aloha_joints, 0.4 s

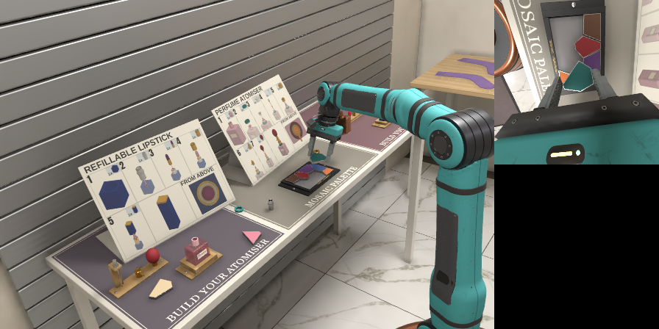R joints 39 1 100 14 78 52, 565 -344 958, 17 17 -97, 98 -9 16, 57. Camera 41 966 1701, 47 -75 -47, -87 -48 -10
[0.685, 0.012, 1.744, 0.244, 1.362, 0.915, 0.52]

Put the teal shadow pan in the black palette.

[0.702, 0.054, 1.768, 0.362, 1.469, 1.151, 0.45]
